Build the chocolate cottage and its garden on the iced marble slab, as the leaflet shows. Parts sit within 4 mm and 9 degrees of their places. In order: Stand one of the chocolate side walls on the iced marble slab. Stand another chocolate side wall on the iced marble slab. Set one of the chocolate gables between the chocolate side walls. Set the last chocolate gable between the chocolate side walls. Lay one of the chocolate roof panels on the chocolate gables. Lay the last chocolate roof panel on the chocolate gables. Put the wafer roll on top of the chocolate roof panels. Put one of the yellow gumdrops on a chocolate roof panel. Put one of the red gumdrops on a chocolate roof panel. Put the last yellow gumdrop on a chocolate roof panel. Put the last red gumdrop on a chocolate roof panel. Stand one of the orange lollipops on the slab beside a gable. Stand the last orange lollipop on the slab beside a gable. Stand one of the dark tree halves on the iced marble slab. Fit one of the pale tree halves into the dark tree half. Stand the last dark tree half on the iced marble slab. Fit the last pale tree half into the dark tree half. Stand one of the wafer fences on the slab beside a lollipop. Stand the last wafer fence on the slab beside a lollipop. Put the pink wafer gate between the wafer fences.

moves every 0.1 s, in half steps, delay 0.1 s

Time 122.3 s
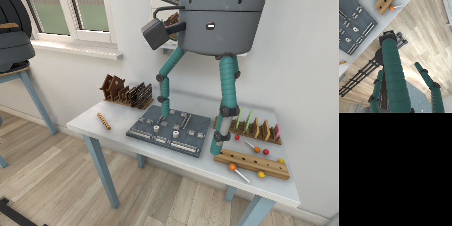C534 R513548309499600500593501464128e463443313

hold
B500496500
B500487500
B500474500
B499462500
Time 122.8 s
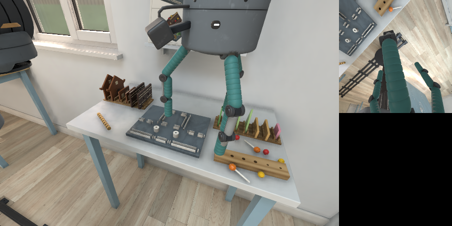C534 R515548308500600500593500464128e465443313

B499451500
B500444500
B500440500
B499438501
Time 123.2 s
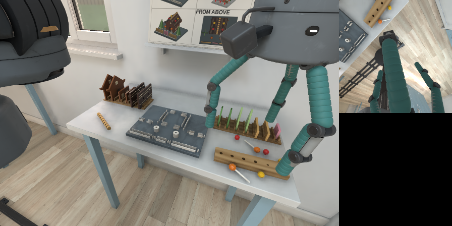C534 R536548299500600500593500464128e484443305

B499439501
B500444500
B500450500
B499460500
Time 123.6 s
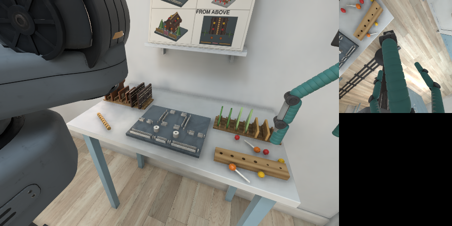C534 R564548289499600500593501464128e514443293

B499471500
B500484500
hold
hold
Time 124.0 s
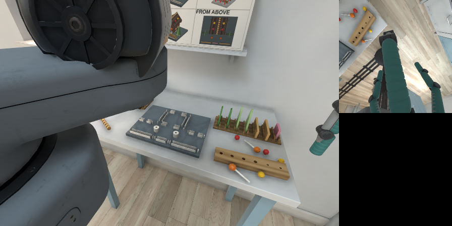C534 R572548285499600500593501464128e521443289

hold
hold
hold
hold
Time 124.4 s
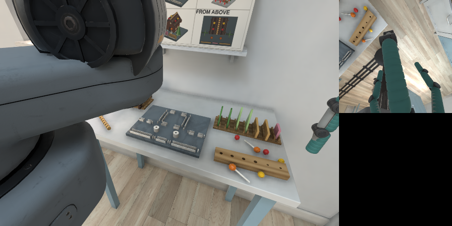C534 R570548286499600500593501464128e521443290

hold
hold
hold
hold
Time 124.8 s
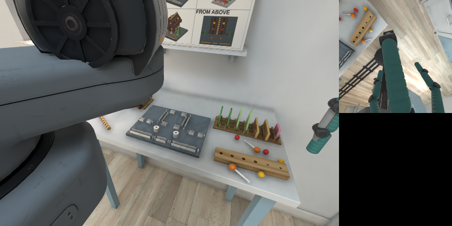C534 R571548286499600500593501464128e521443290

R500506500
R500518500e500518500
R500532500e498534499
R500542500e500544500
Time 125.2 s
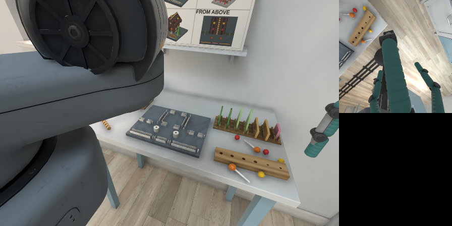C534 R571551286499600500593501464128e521445290

R500550500e504544502
R500548500e504542500
R499544502e502540501
R500536500e498538499
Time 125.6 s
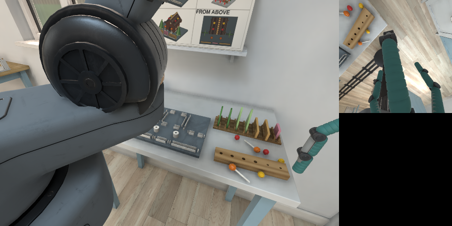C534 R571563286499600500593501464128e522456290

R500538500e500540500
R500540500e500542500
R500540500e500542500
R500542500e500542500
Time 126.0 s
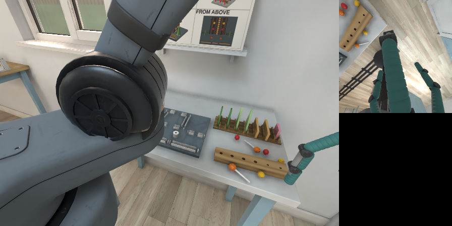C534 R571570286499600500593501464128e522463290

R500540500e500540500
R500538500e498540499
R500528500e494536500
R500514500e496522500
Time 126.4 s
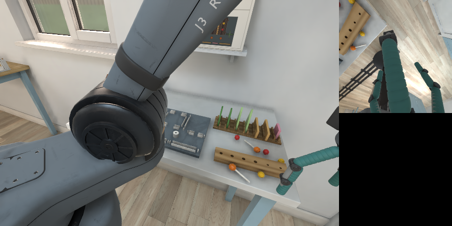C534 R571579286499600500593501464128e522472290

hold
hold
hold
hold
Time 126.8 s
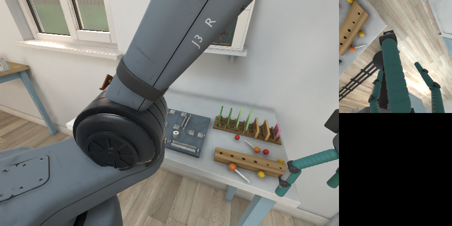C534 R571580286499600500593501464128e521475290

R493490506500500500460
R482480516500500500460
R460478538500500500460
R441480558502500501460
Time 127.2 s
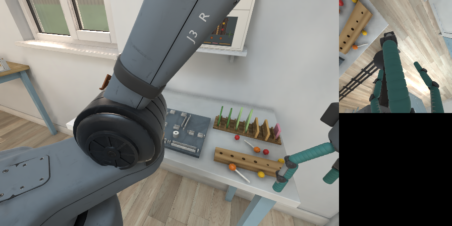C534 R568577288500600500593500464120e519473291

R430482568503500499460
R426488573500500500460
R426492573502500501460
R425494575502500501460
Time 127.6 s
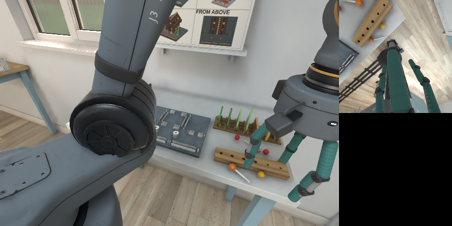C534 R550573305501600502593500464080e500467301

R424496572502500501460
R423498574501500503460
R426498573502500501465
R425500575
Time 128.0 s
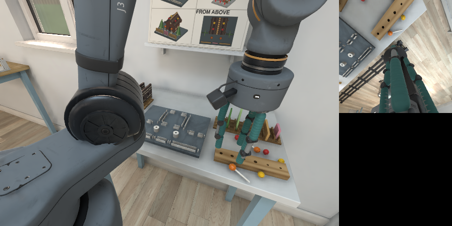C534 R533573321502600502593499463044e485465307

R423500574
R423500574504498502500
R425500575
R426500573
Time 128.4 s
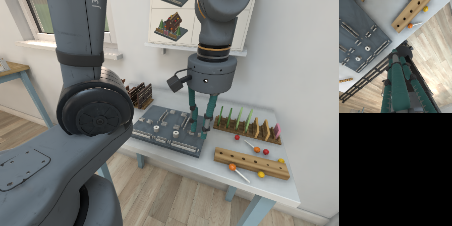C534 R519573336502600503593500464027e476464311

R425500575502500501500
R427500576
R429500576504500502500
R428502578
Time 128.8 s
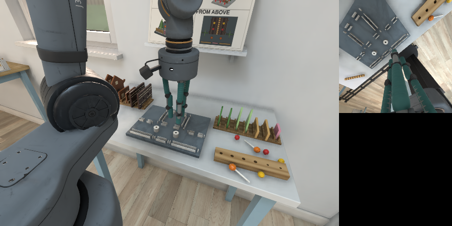C534 R500573354502600504593500464027e464465318

R428500578504500500500
R428500578
R429500581
R433500582
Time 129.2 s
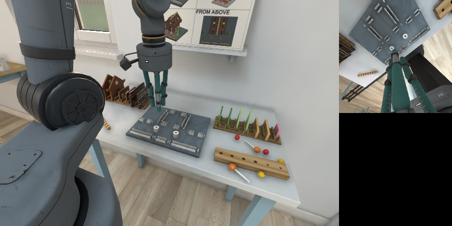C534 R486573369502600505593500464027e459465323

R435500583504498500500
R437500584
R437500584
R442500586
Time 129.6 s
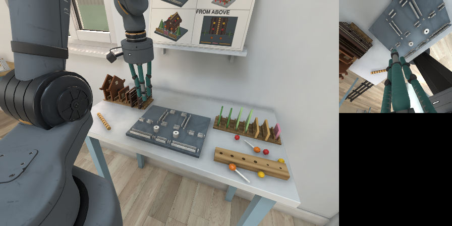C534 R471573388503600506593499464027e454468334

R447500590504500500500
R448500593
R452502595
R455506596504500500500
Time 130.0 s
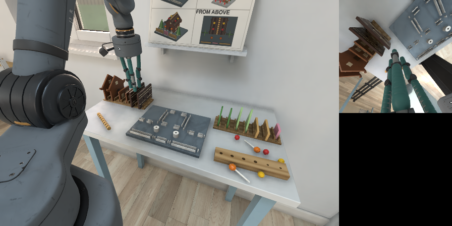C534 R459573407503600507593499464027e449474347

R460514596
R461524592
R468540582504498500500
R477554566
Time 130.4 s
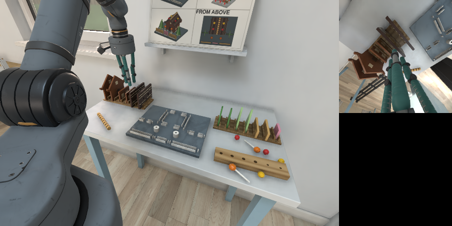C534 R449577428504600507593499464027e446487363

R489548541
R499534519504500502500
R503516508
R504506502
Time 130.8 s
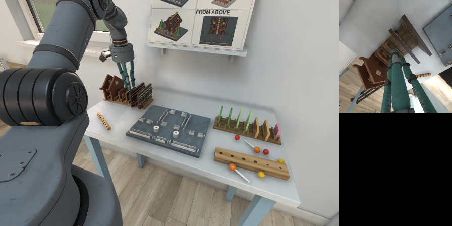C534 R446586435504600508593499464027e444497372

hold
hold
hold
R503506497
R506514496
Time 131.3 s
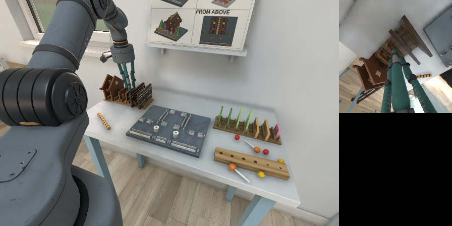C534 R447587435504600509593500464027e445497372

R504524500
R503534503501498498500
R501536503
R501530503
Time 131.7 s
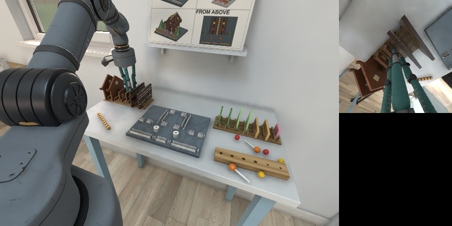C534 R448592435504599509594500465027e445499372

R502516501
hold
hold
R499500502
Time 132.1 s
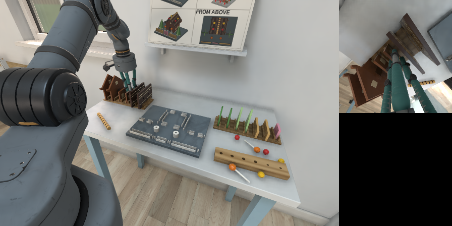C534 R448596435504599509594499465027e445501373

hold
hold
R500500500500500500484
hold
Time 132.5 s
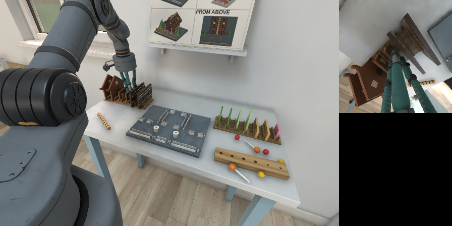C534 R448596435504599510594499465027e445501374

hold
hold
hold
hold
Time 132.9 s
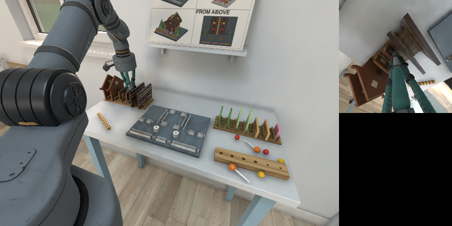C534 R448596435504599509594499465015e445501374

R500498500500500500496
hold
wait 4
R500486500
R501472498
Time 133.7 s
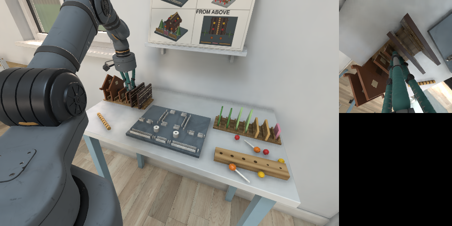C534 R448596435504599509594499465014e445501374

R502456496
R502444494
R508428486
R518416477499502502500
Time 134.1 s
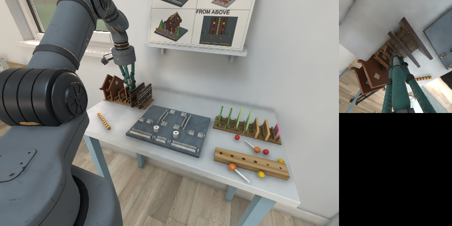C534 R448587435504599510594499465014e445496371

R537414463
R552426453
R566446445e527454451
R576462439498502499500
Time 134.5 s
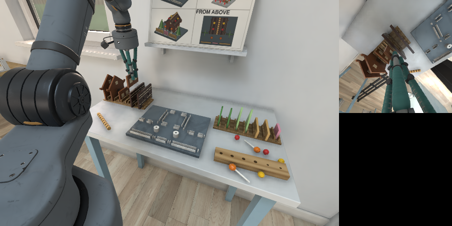C534 R455569428504599511594500465014e449485362

R579478436
R585490436
R587500437
R586506439
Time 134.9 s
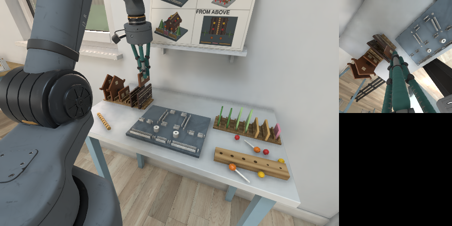C534 R473563415504599511593500464014e457477351

R584510440
R584514440498502499500
R584522440
R581528441
